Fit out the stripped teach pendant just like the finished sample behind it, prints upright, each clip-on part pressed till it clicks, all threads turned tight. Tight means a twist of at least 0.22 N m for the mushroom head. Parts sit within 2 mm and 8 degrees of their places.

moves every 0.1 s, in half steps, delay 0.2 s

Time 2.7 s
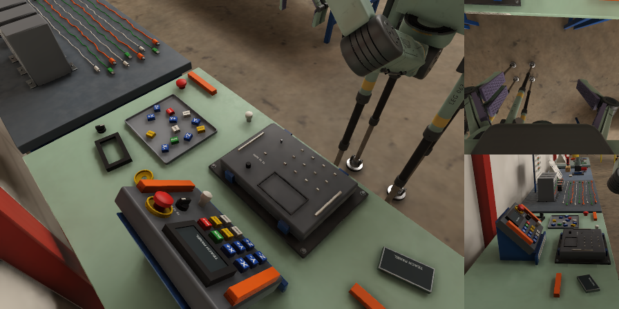C550 R547610473500600500433500574120e569587394

hold
R494500501500498500500
R489500501500494500460
R466506504500480500460
R437512506500464500460
R411530510500452500460
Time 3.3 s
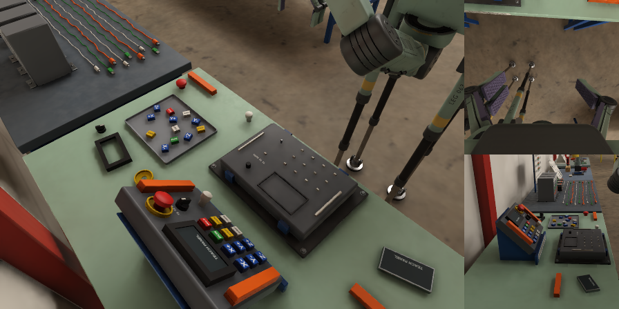C550 R545610473500600500430500571114e569587394

R395552512500442500460
R386566513499438502460
R386568513500438503460
R385568511500436503460
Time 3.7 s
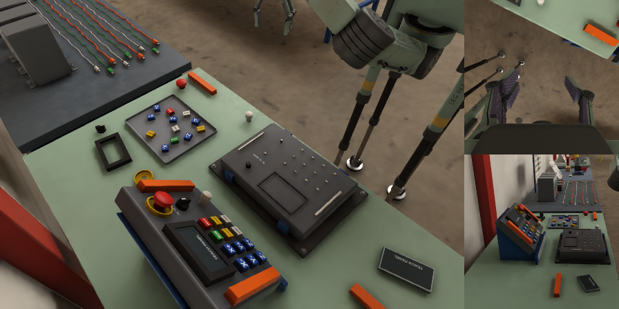C550 R525618475501600500408501540080e566586399

R383570510500434503468
R383570513500436503500
R383570513500436503500
R388568514500438503500
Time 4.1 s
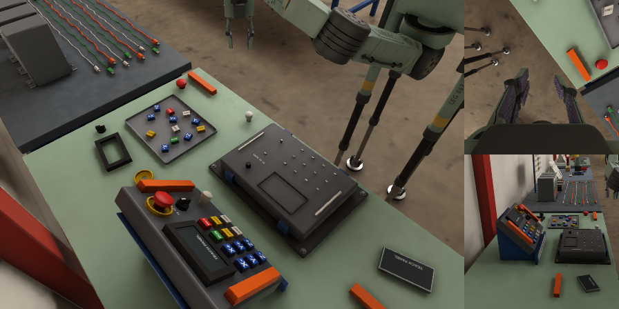C550 R500633477501600500400501492043e558590409

R392570512499440504500
R406564510499448504500
R427554509500458503500
R452536506500472503500
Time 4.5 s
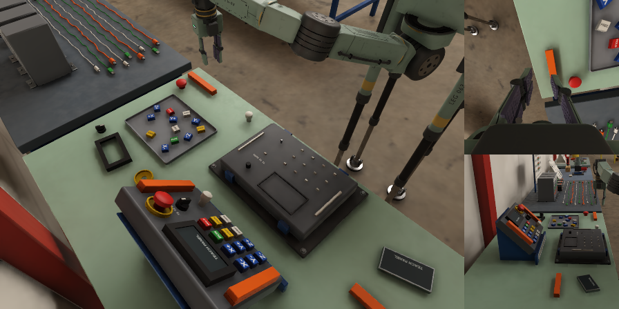C550 R476648480501600500414501449034e548598424

R474520505500486503500
R489508501
R497502500499498502500
hold
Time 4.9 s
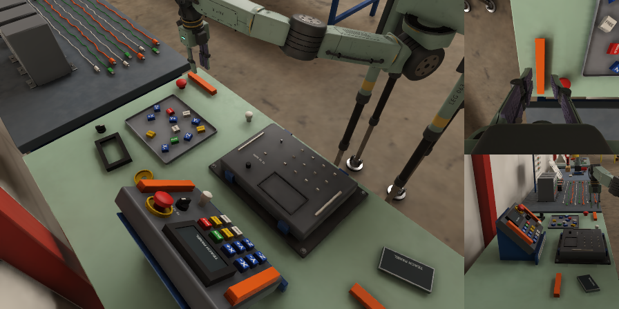C550 R467655481501600500424501435034e543604434

hold
hold
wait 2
R501512506502500501500
R501526508
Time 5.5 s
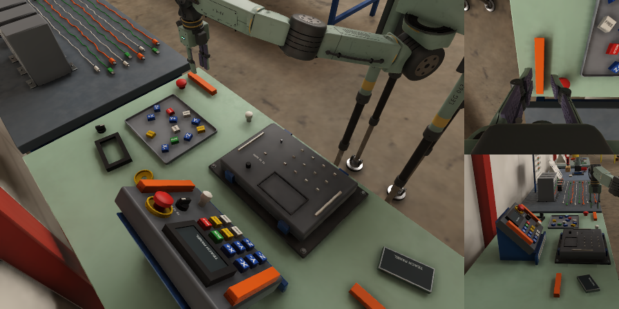C550 R467655481500600500424500435034e543604434

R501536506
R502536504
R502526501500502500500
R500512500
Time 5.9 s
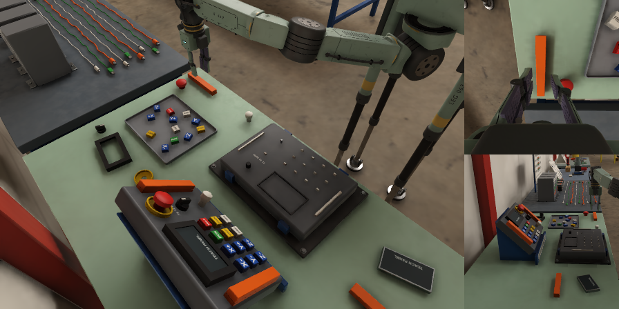C550 R467660482500600500424500435034e543606433

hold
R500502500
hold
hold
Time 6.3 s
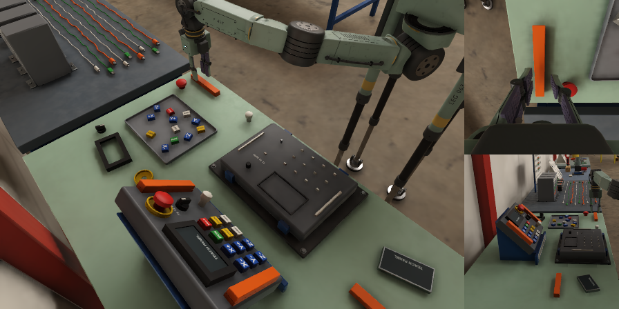C550 R468663482500600500424500435034e543607432

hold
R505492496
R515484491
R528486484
